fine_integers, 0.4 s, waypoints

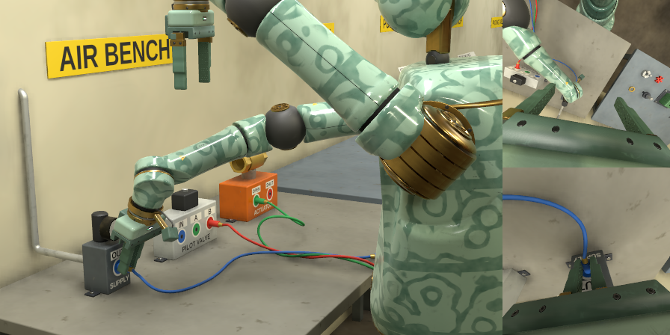R 655 -62 916, 37 -10 -92, 22 97 -2, 14. L 478 -3 1305, 1 0 -100, 0 100 0, 110. Base. Camera 8 1237 1434, 27 -94 -22, -96 -28 -1
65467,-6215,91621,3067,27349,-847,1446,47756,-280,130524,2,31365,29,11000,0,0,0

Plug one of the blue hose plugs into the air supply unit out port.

65778,-6430,91561,3065,27150,-887,44,48148,-320,130367,1,31400,32,11000,37,-7,2
